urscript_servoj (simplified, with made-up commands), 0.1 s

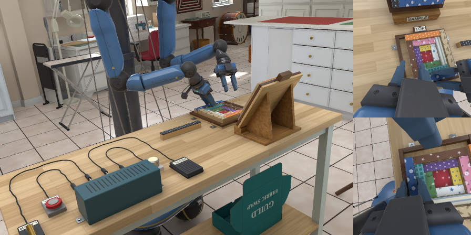R joints -41 0 102 19 -76 -36, 377 135 49, 12 52 -85, 97 -23 0, 31. L joints 14 -12 124 25 -88 -44, 448 210 110, 48 -32 -82, -56 -83 0, 37. Torso joints 706. Camera 1307 -1098 585, -64 68 -36, 74 66 -8
right: servoj([-0.7155, 0.0069, 1.7756, 0.3292, -1.3245, -0.6338])
right: rq_move(171)
left: servoj([0.2467, -0.2054, 2.1658, 0.4410, -1.5274, -0.7652])
left: rq_move(154)
set_torso([0.706])

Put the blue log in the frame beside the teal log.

right: servoj([-0.7157, 0.0069, 1.7756, 0.3281, -1.3254, -0.6331])
right: rq_move(154)
